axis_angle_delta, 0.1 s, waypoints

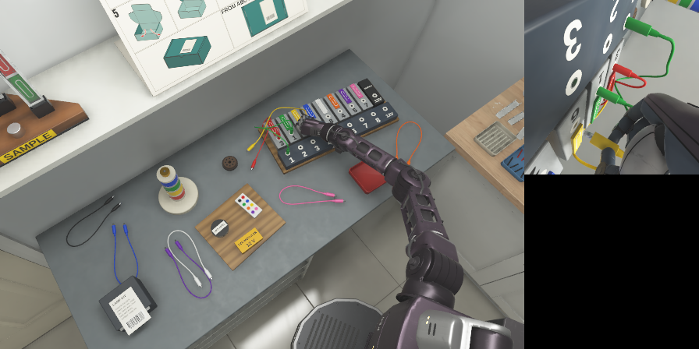R 535 -622 87, 54 -75 -38, 81 59 0, 0, tips 15 30 90, 15 48 92, 5 38 53, -9 36 47, -19 35 43. Base. Camera 337 133 1261, 19 -38 -91, -91 -41 -2

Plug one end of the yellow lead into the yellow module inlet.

position: 0.1 0.0 0.1; gripper: 0.1; thumb: 0.4 2.3 -1.7; index: 0.6 -2.2 -1.8; middle: 0.0 -0.1 0.1; ring: 0.0 0.0 0.0; little: 0.1 -0.1 0.1
base: 0.0 0.0 0.0
